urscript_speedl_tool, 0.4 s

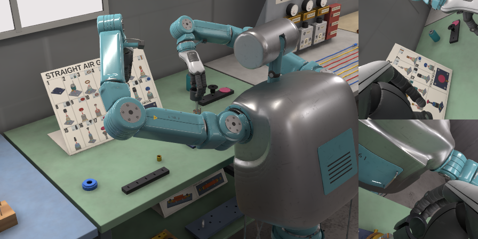R 53 662 1429, 0 100 0, 32 0 -95, 37, tips 15 21 124, 24 73 125, 7 74 125. L -174 569 1339, -1 100 0, -8 0 -100, 3, tips 15 -34 124, 16 -60 126, 6 -44 74. Base. Camera 861, -1 48 88, 100 1 0

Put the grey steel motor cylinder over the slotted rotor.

speedl(in_tool([0.001, -0.002, 0.111, 0.00, 0.00, 0.00]), a=5) # right
rq_move(197) # right
set_thumb([0.003, -0.002, 0.000]) # right
set_index([0.000, 0.000, 0.000]) # right
set_middle([0.000, 0.000, 0.000]) # right
speedl(in_tool([0.000, 0.000, 0.000, 0.00, 0.00, 0.00]), a=5) # left
rq_move(246) # left
set_thumb([0.000, 0.000, 0.000]) # left
set_index([0.000, 0.000, 0.000]) # left
set_middle([0.000, 0.000, 0.000]) # left
set_base([0.000, 0.000, 0.000])
